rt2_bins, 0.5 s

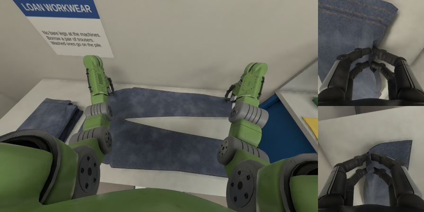R 617 -457 54, 0 1 -100, -99 11 0, 0, tips 18 -12 144, 18 5 142, -18 7 143, -18 -9 145. L 609 419 54, 0 0 -100, 97 25 0, 0, tips 19 9 144, 18 -6 142, -18 -8 144, -18 7 143. Base. Camera 107 6 661, 56 5 -83, 9 -100 0

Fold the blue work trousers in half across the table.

0 112 129 152 127 128 133 255 128 128 128 128 127 128 128 128 128 128 128 128 113 128 151 128 128 117 255 128 128 128 128 128 128 128 128 128 128 128 128 128 128 128
